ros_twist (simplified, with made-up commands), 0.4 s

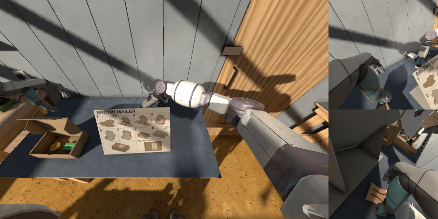R 679 113 860, 0 0 -100, -15 99 0, 86, tips 21 5 153, 30 111 155, 6 111 154. L 534 524 1134, 9 -27 -96, -98 17 -14, 69, tips 22 -13 154, 30 -102 155, 6 -103 155. Base. Head 0 49. Camera 142 0 1517, 66 0 -75, 0 -100 0

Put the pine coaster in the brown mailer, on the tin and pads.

right_twist: {linear: {x: 0.002, y: -0.004, z: -0.057}, angular: {x: 0.00, y: 0.00, z: 0.00}}
right_gripper: {position: 0.085}
right_thumb: {thumb_x: 0.000, thumb_y: 0.000, thumb_z: 0.000}
right_index: {index_x: 0.000, index_y: 0.000, index_z: 0.000}
right_middle: {middle_x: 0.000, middle_y: 0.000, middle_z: 0.000}
left_twist: {linear: {x: 0.000, y: 0.000, z: 0.000}, angular: {x: 0.00, y: 0.00, z: 0.00}}
left_gripper: {position: 0.069}
left_thumb: {thumb_x: 0.000, thumb_y: 0.000, thumb_z: 0.000}
left_index: {index_x: 0.000, index_y: 0.000, index_z: 0.000}
left_middle: {middle_x: 0.000, middle_y: 0.000, middle_z: 0.000}
cmd_vel: {linear: {x: 0.000, y: 0.000}, angular: {z: 0.000}}
head: {pan: 0.00, tilt: 0.00}
